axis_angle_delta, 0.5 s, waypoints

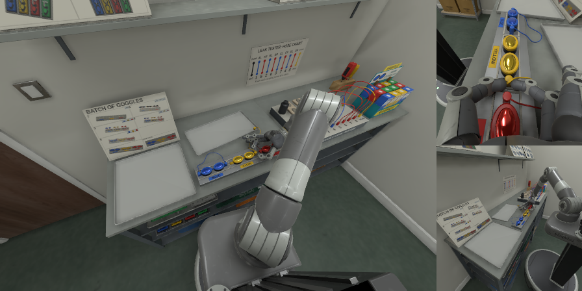R 478 -199 857, -13 82 -55, 98 18 4, 7, tips 0 -17 158, 30 110 168, 0 13 161, -30 110 169. Base. Camera 13 138 1591, 61 -15 -78, -24 -97 0

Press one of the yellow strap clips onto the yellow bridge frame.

position: 0.0 0.0 -0.1; gripper: 2.1; thumb: 0.0 -0.6 0.0; index: 0.0 1.4 -1.2; middle: 0.0 0.8 -0.1; ring: 0.0 1.5 -1.2
base: 0.0 0.0 0.0
